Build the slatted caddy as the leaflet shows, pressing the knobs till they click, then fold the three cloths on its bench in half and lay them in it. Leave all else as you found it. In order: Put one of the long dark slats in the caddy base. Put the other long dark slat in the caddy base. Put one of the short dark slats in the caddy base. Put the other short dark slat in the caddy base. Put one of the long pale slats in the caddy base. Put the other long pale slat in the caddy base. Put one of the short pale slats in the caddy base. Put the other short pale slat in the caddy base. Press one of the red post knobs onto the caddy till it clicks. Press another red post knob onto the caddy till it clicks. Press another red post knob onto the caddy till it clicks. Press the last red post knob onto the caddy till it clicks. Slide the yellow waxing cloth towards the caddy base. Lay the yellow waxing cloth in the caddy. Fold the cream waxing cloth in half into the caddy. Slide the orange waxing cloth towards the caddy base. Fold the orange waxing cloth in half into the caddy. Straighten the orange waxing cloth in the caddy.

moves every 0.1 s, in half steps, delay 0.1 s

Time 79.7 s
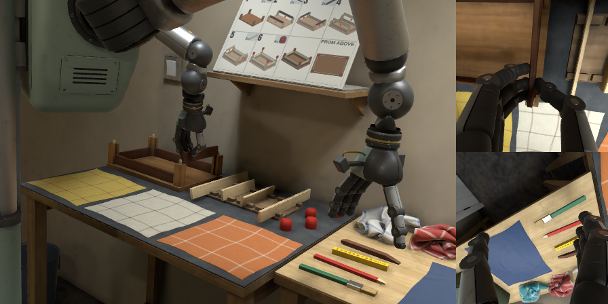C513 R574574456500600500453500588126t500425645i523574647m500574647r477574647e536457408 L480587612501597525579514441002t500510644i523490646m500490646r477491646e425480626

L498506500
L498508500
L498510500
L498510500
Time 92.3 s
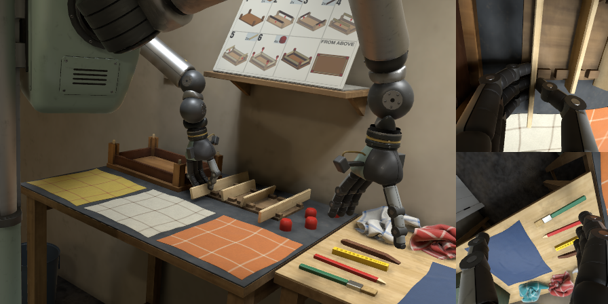C513 R573574456500600500453500588126t500425645i523574647m500574647r477574647e536457408 L495606595525597503579481442002t500512644i523492647m500492646r477493647e423496626

hold
hold
hold
hold
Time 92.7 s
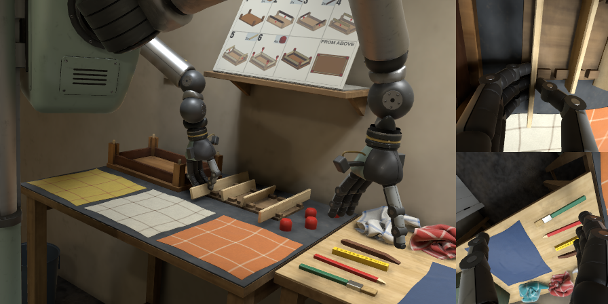C513 R573574456500600500453500588126t500425645i523574647m500574647r477574647e536457408 L495606595525597503579481442002t500512644i523492647m500492646r477493647e423496626

hold
hold
hold
hold
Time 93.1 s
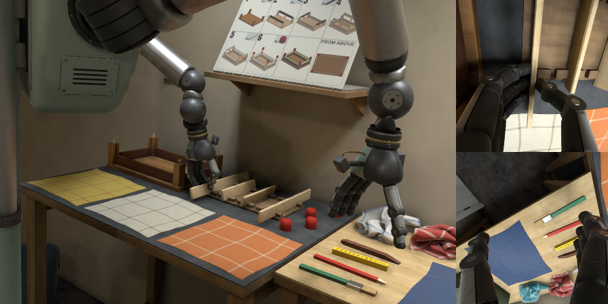C513 R573574456500600500453500588126t500425645i523574647m500574647r477574647e536457408 L495606595525597503579481442002t500512644i523492647m500492646r477493647e423496626

hold
hold
hold
hold
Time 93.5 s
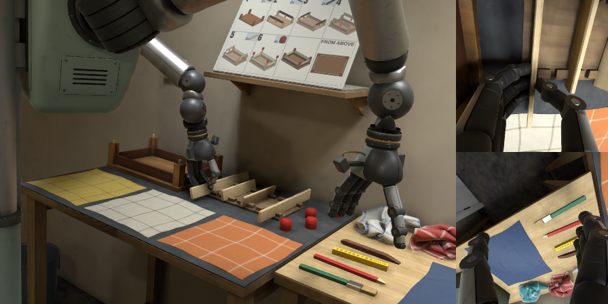C513 R573574456500600500453500588126t500425645i523574647m500574647r477574647e536457408 L495606595525597503579481442002t500512644i523492647m500492646r477493647e423496626

hold
hold
hold
hold
